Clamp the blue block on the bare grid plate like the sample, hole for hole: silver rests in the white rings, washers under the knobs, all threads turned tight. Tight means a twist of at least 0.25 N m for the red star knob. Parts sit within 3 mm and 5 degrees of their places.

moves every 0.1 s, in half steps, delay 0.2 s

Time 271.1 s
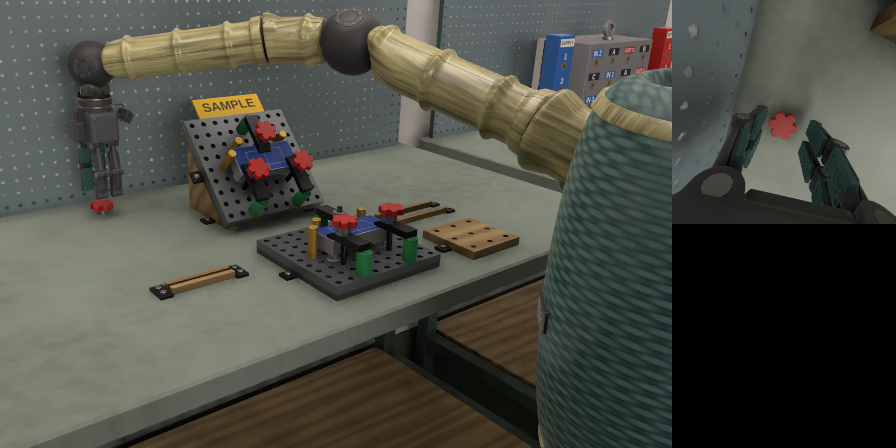C521 R387608570499600498567500426052e508535563

R496528497
R497528499
R499522498
R501514497
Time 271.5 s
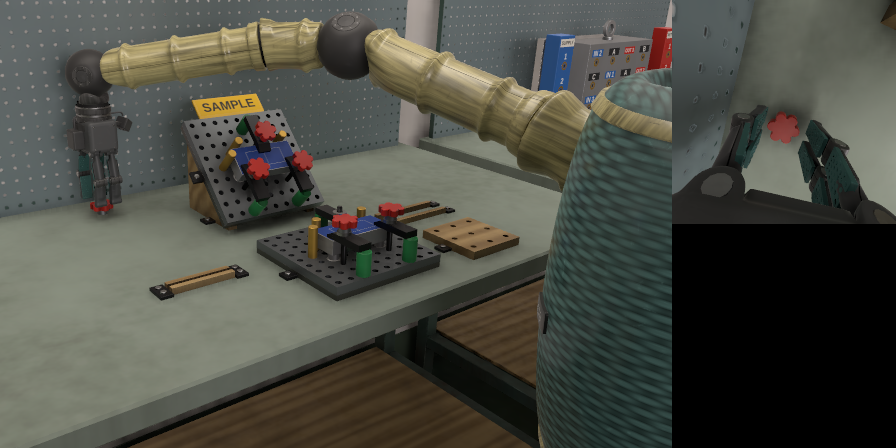C521 R387612570499600498567500426052e507537563

R501508497
hold
R500502500
R500500500500500500460
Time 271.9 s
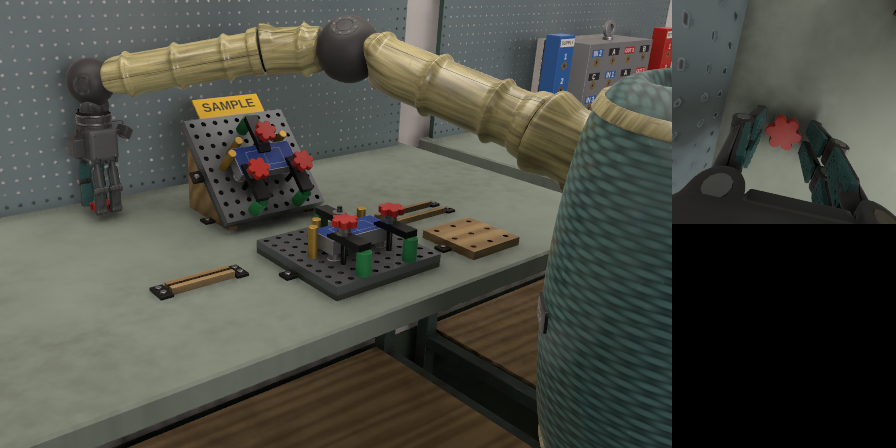C521 R387615570499600498567500426052e506539563

R502498499500500500460
R501498497500500500460
R499498498500500500461
hold
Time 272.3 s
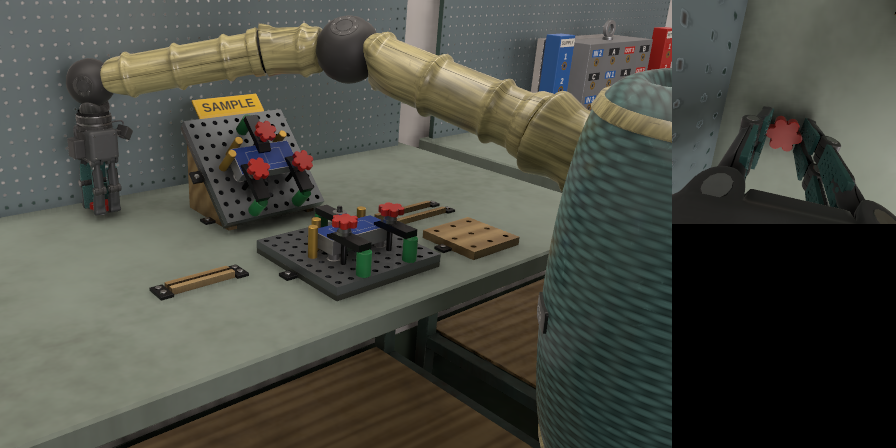C521 R387616570499600498567500426039e506539563

hold
R502498499
hold
hold
R501484497500498500500
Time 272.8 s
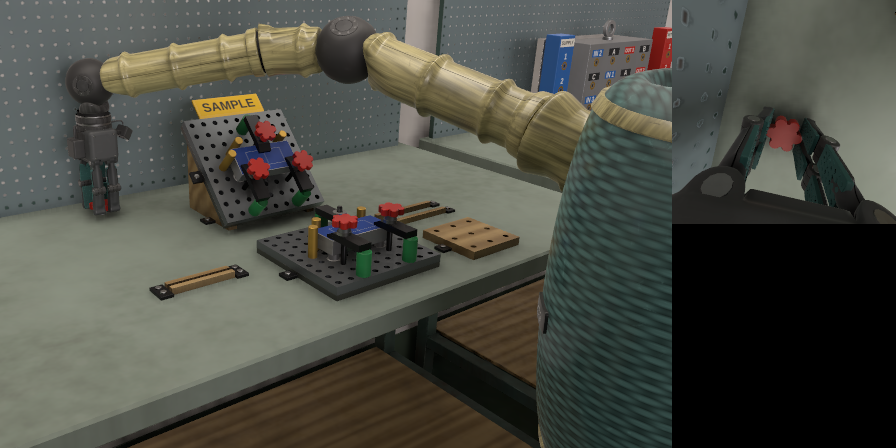C521 R386616570499600498567499426037e506539562

R501466497500496500500
R507442497500488500500e514480507
R519426493500480500500
R540420486500472500500
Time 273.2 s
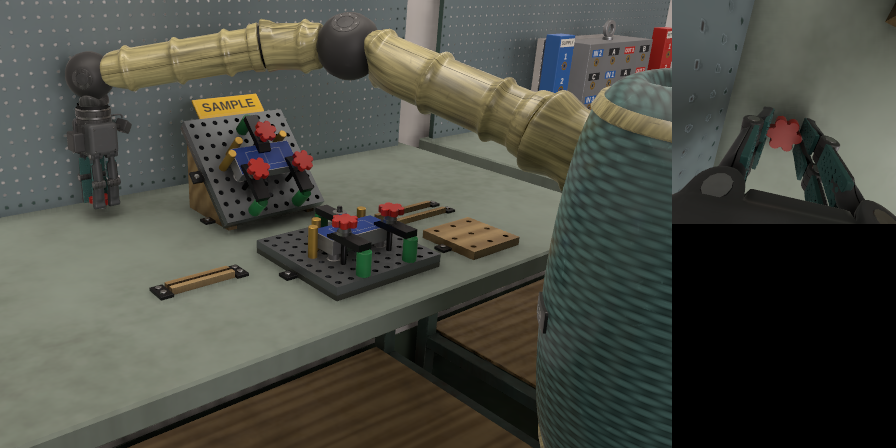C521 R387611570499600498569500428037e507537562

R558422477500468500500
R575436472500468500500
R587450468499468498500e579456556
R593464468497468499500e583470559
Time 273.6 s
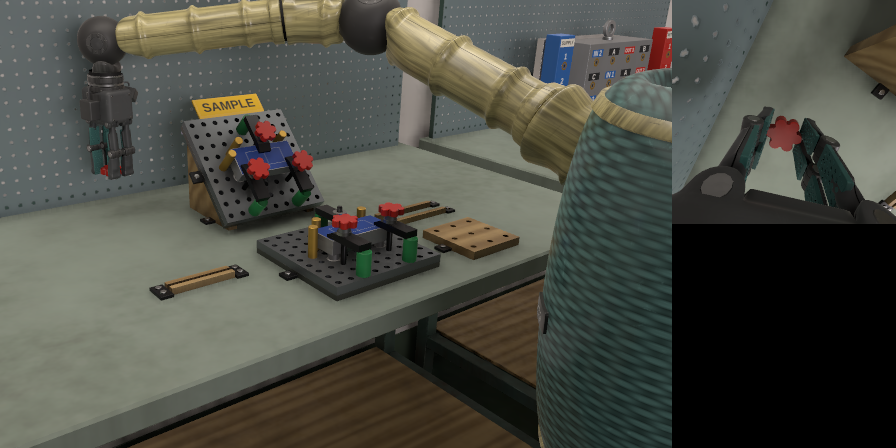C521 R397595566498600499583501444037e516527568

R595474467497470499500e581478555
R598480465499468498500e579484551
R598482463499468498500e577486546
R598484463499468498500e573494543
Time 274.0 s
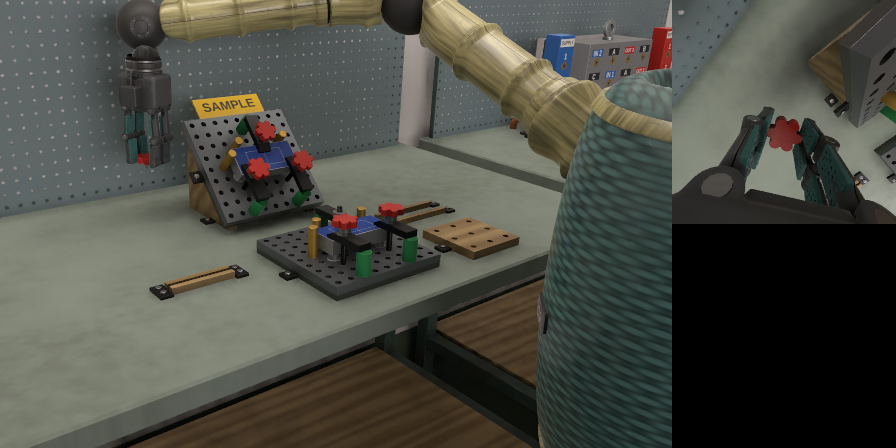C521 R414588560498600498593501462037e534519581

R598484465499468498500e572500541
R598484465498468496500e571504539
R598484465498468496500e570506536
R597484466499468498500e566510533
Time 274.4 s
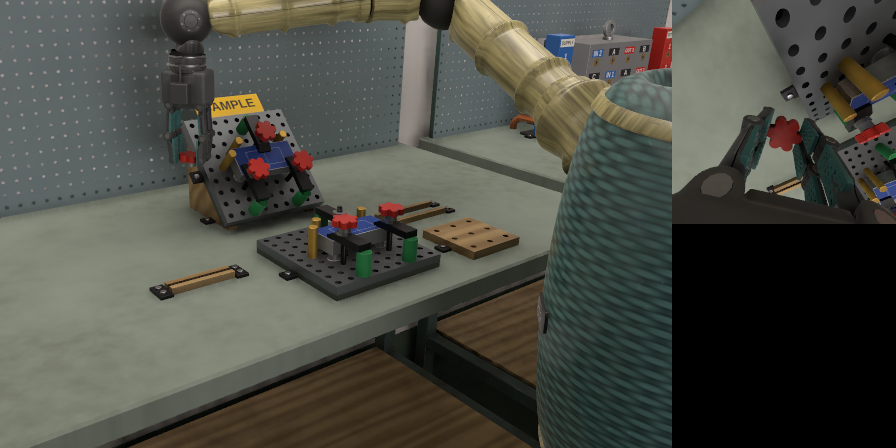C521 R435584553498600498599502486037e551517590

R598484465499468498500e566516533
R598484465499468498500e565516529
R598484465499468498500e561518527
R598484463499468498500e558522526
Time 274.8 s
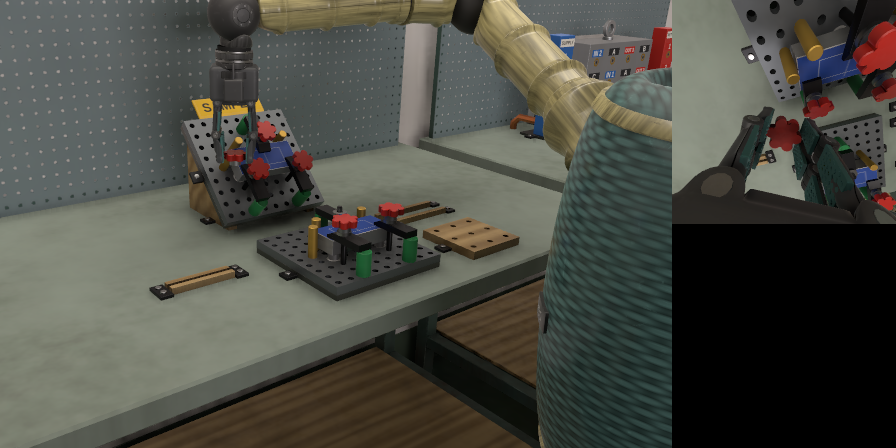C521 R457581545499600498599501510037e567519598

R596484464499468498500e555524523
R598484465501468497500e554526521
R598486465501470497500
R598492465499468498500
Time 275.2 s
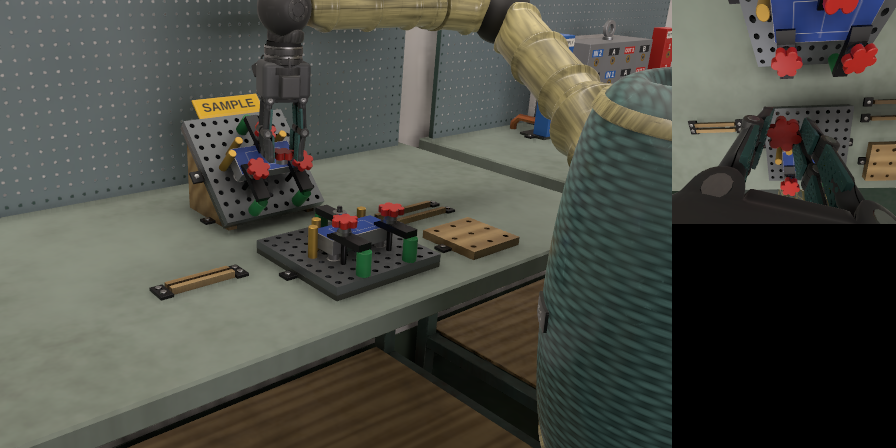C521 R478578538499600498594502534037e581524604

R593500468498470496500
R566526476498474496500
R535552486499480498500
R513562494499488498500
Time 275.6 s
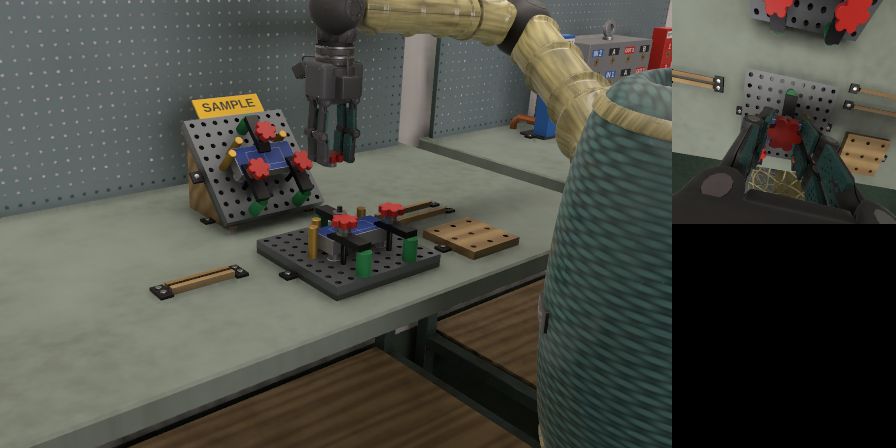C521 R501577530500600498582501557037e592530608

R504556498
R501540497
R501524497
R500514500
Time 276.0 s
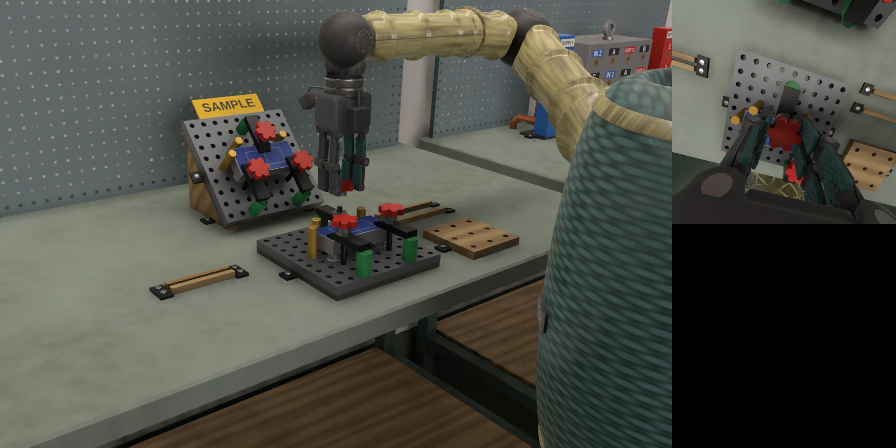C521 R504589529501600498578501563037e594536610

R500508500
hold
hold
hold
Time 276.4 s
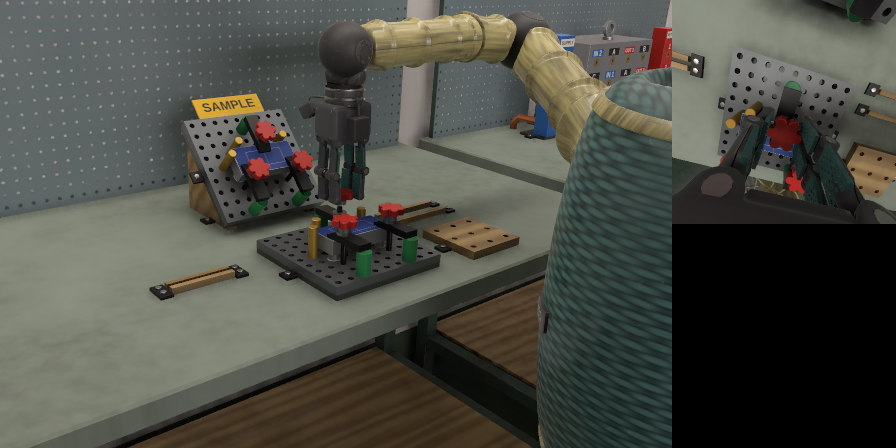C521 R504592529501600498578501563037e594537610

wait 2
R499502498
R500504496503500501500
R500504496
R498502496503498501500e494504501
R499504498
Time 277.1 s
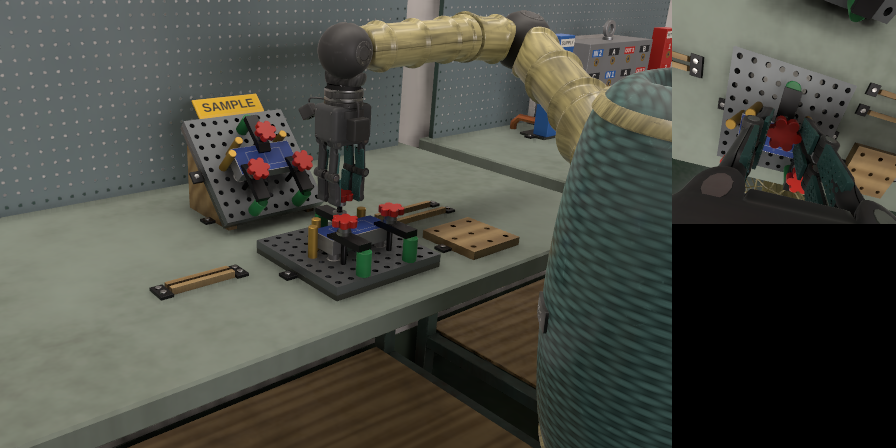C521 R504593529501600498578501563037e594537610

R500508500500500500500
R502508499
hold
hold
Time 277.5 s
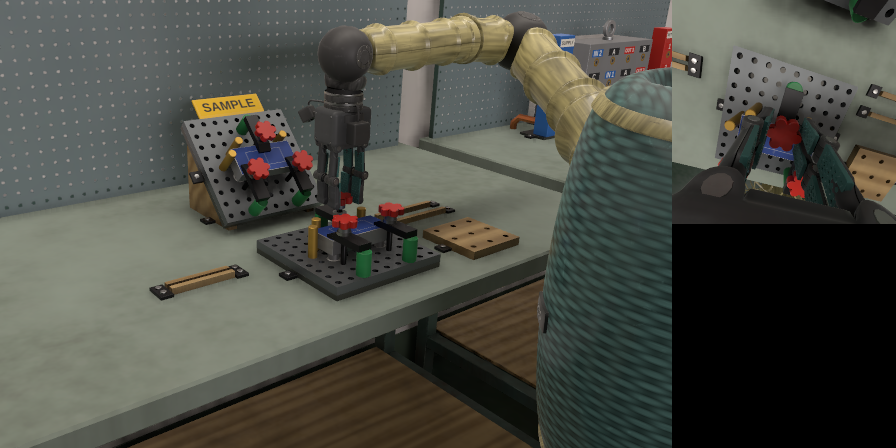C521 R504594529500600499577500563037e593538610

R501502497
R501502497500508500500
R501502497500544500500
R501502497500582500500
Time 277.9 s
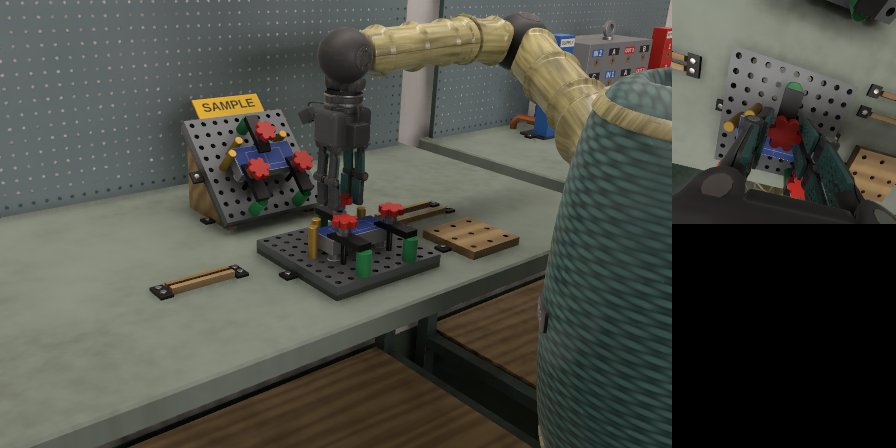C521 R504594529500600500578500563037e593538610

R501502497500600500500
R501502497500606500500
R501502497501604502500e502498499
R501502497501606502500
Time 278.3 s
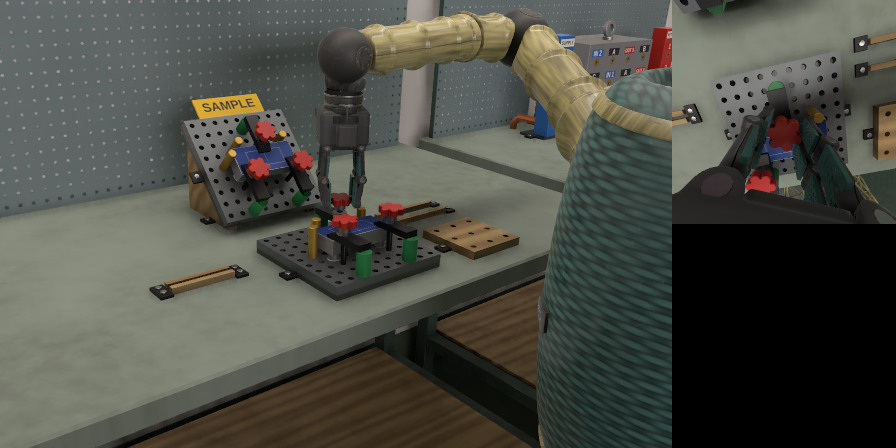C521 R504594529500600499599500517037e593536610

R501502497501606502500
R501502497501604502500
R501502497501604502500
R501502497501604502500e502494499
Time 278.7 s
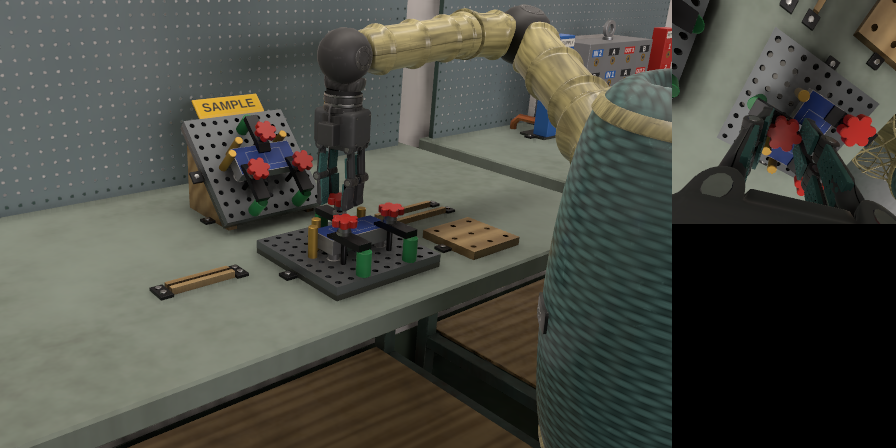C521 R504594529500600499576499434037e593534609

R501502497501606502500
R501502497501602502500
R499502498500576500500
R499502498500550500500
